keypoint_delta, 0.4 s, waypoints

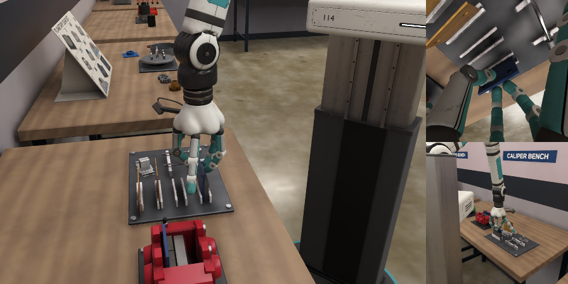R -33 426 731, 0 100 0, 98 0 18, 17, tips 0 -17 147, 112 -37 130, 10 14 147, -10 13 146, -112 -36 129. Base. Camera 499, -1 45 89, 100 1 0

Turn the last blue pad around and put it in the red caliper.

R501506500503500501494500499t500503500i501499499m498497500r502497500l500500500 B500500500
